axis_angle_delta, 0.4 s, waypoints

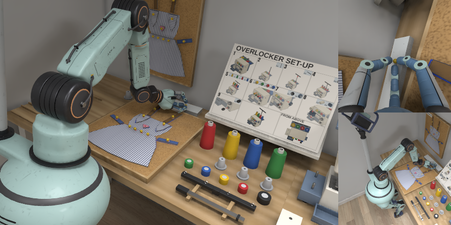R 614 -62 18, 79 -45 -41, -36 20 -91, 12, tips 0 -15 146, 12 7 146, -12 7 146. Base. Camera -525 -574 668, 78 40 -49, 50 -86 9

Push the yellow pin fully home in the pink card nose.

position: -2.1 1.1 5.3; rotation: 0.91 -0.01 -0.41 7.8; gripper: 1.9; thumb: 0.0 -0.3 0.0; index: 0.3 0.1 0.0; middle: -0.2 0.1 0.0
base: 0.0 0.0 0.0
